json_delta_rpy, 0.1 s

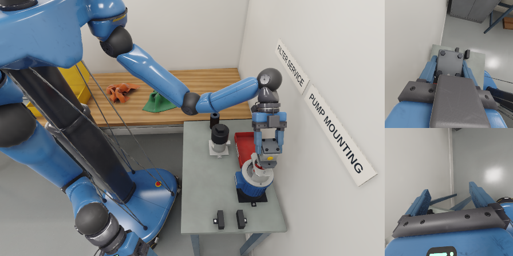R 432 -345 162, 60 -22 -77, -76 -44 -47, 94. L 692 85 313, 25 -62 -74, -93 -37 0, 56. Base. Camera 606 -330 836, -27 60 -75, 93 36 -4

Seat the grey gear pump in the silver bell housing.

{"left": {"position": {"x": -0.5, "y": 0.2, "z": -2.4}, "grip": 0.49}}
